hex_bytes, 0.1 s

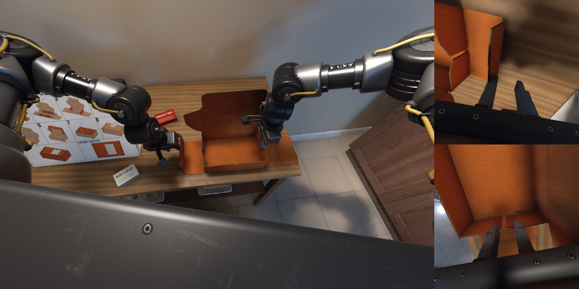R 179 595 357, 1 100 3, -15 -3 99, 28. L -170 600 330, 16 95 27, -98 17 -5, 32. Base. Head 8 60. Camera 1472, 0 87 50, 100 0 0

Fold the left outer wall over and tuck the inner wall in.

800800800800800800B897C975D7987A17BF81E99F800800800800800
